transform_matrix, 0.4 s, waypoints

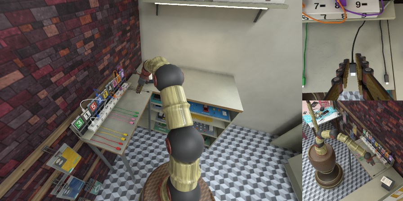R 748 -197 96, 30 22 -93, 61 -79 1, 15. Base. Camera 45 143 766, 58 -39 -72, -56 -83 0
matrix: 0.729 0.614 0.303 0.748 0.573 -0.789 0.221 -0.197 0.375 0.012 -0.927 0.096; gripper: 0.015
base: 0.000 0.000 0.000

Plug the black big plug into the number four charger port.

matrix: 0.518 0.617 0.592 0.731 0.412 -0.787 0.459 -0.104 0.749 0.006 -0.662 0.121; gripper: 0.000
